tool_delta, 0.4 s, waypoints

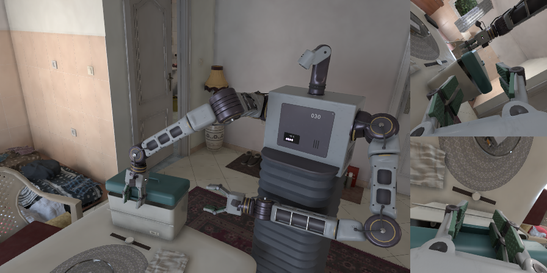R -289 708 1042, -18 98 -4, -92 -16 36, 55. L 35 678 1031, -95 0 33, 9 -96 27, 80. Camera 1612, 1 36 93, 100 -3 0

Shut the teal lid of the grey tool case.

R499494518500491500490 L499501496500500500500
